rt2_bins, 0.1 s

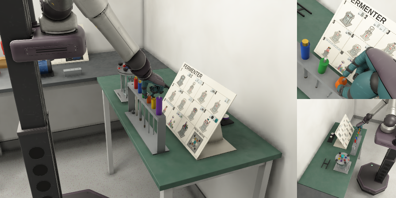R 388 -124 208, -9 24 -97, 94 35 0, 8, tips 15 30 125, 15 63 126, 6 43 74, -10 40 67, -22 39 60. Base. Camera 75 -1169 711, 26 86 -43, 96 -28 0

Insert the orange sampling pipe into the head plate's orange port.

0 128 128 128 128 128 128 255 128 129 128 128 127 128 128 128 128 128 128 128 128 128 128 128 128 128
